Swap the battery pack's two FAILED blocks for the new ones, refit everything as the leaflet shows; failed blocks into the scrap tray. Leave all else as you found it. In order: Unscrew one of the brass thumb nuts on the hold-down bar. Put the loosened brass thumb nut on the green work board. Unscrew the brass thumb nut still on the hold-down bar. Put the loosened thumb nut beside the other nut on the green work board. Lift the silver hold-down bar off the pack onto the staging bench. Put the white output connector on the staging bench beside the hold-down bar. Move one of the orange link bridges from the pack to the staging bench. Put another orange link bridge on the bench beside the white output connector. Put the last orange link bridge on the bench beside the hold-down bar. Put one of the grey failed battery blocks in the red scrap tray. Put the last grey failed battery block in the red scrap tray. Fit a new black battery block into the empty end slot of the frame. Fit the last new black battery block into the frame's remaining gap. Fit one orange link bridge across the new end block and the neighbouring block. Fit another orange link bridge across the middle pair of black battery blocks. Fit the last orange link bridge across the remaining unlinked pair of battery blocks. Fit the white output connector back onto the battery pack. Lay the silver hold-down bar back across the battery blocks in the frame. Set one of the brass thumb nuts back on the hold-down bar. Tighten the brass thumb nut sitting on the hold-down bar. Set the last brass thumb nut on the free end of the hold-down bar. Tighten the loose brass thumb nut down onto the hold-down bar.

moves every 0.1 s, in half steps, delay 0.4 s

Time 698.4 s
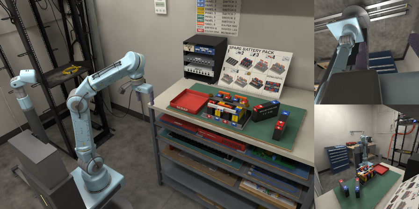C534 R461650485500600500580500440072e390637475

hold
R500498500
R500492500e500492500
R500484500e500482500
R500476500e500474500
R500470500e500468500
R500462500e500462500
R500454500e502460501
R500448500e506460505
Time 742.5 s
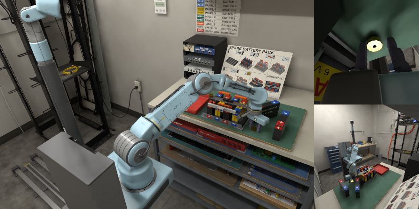C534 R607707489500600500554500416036e532626473

R479416521500550500500
R479436521500548500500
R484466517500540500500
R483488518499542502500
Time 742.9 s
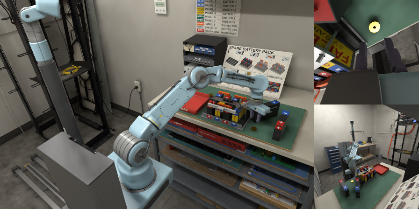C534 R605689490500600501545500411026e528618473

R476498524501560502500
R467500535500576500507
R462500539500590500500e458512548
R458500540500596500511
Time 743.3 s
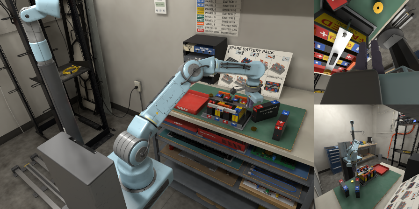C534 R601676494501600501515500401008e522612475

R458500540500598500500
R458500540500598500504
R459500542500598500500
R459500542500598500505e457530543
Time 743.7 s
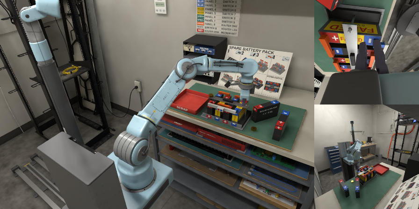C534 R594675501500600500458500409015e515613483

R458500540500600500500e457536543
R459500542500600500504e458536540
R458500540500598500500e461534535
R458500540500600500500e462536533
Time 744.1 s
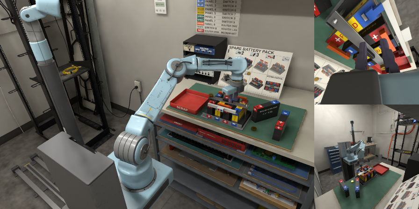C534 R585675510500600500408500461024e505617492

R460500540500598500500e463540530
R460500540499596498500
R461504537499590498500
R463506536500586500503
